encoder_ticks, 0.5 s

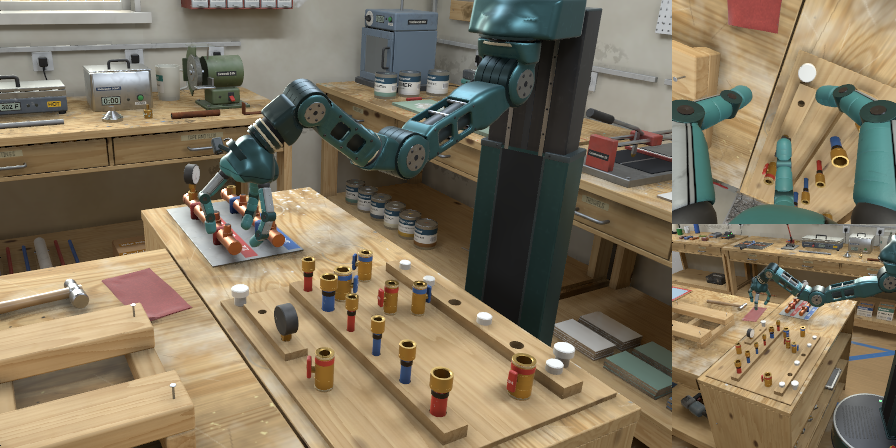R joints 7 65 60 -19 -76 -160, 735 -133 171, 18 -11 -98, -84 51 -21, 72, tips 0 -44 153, 38 22 153, -39 22 152. Torso joints 598. Base. Camera 1410 662 594, -71 -60 -37, -66 75 3
2132,2791,2726,1830,1183,226,72,0,-44,153,38,22,153,-39,22,152,598,0,0,2048

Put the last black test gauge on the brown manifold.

2134,2790,2728,1833,1183,225,72,0,-44,153,39,22,153,-39,22,153,598,0,0,2162
